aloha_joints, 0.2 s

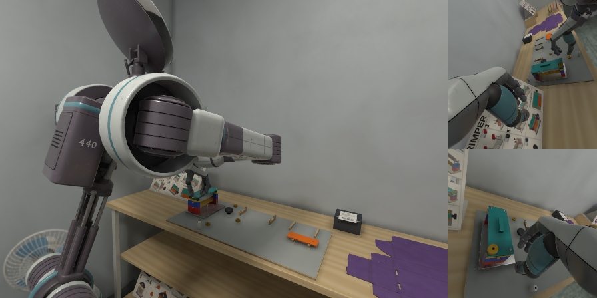R joints 98 2 -101 111 -132 109 -49, 512 206 152, 1 1 -100, 91 -40 1, 33, tips 21 31 153, 34 84 155, 9 85 155. L joints 91 91 -75 98 118 -62 -50, 575 564 285, 0 0 -100, -64 77 0, 20, tips 21 -38 153, 30 -79 155, 6 -78 154. Torso joints 512. Camera -242 -659 550, 73 67 -14, 68 -73 4
[1.587, 1.584, -1.302, 1.717, 2.054, -1.080, -0.880, 0.17, 0.021, -0.038, 0.153, 0.030, -0.079, 0.155, 0.006, -0.078, 0.154, 1.709, 0.029, -1.754, 1.929, -2.297, 1.909, -0.850, 0.28, 0.021, 0.031, 0.153, 0.034, 0.084, 0.155, 0.009, 0.085, 0.155, 0.512]

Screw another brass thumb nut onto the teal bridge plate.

[1.589, 1.585, -1.300, 1.719, 2.053, -1.082, -0.878, 0.17, 0.022, -0.038, 0.153, 0.030, -0.079, 0.155, 0.006, -0.078, 0.154, 1.783, 0.076, -1.862, 1.990, -2.200, 1.855, -0.675, 0.28, 0.021, 0.031, 0.153, 0.034, 0.084, 0.155, 0.009, 0.085, 0.155, 0.512]
